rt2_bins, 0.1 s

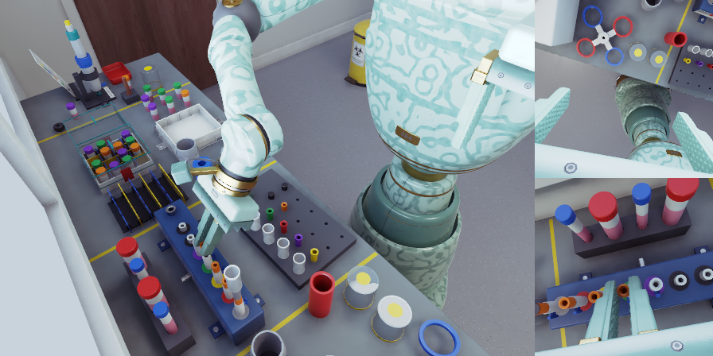R 644 -53 131, 54 -4 -84, -8 -100 -1, 12. L 444 258 410, 0 0 -100, 0 -100 0, 110. Base. Camera 768 296 657, -41 -55 -73, -77 64 -4

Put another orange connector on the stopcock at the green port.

0 129 128 125 128 128 128 236 128 128 128 128 128 128 0 128 128 128
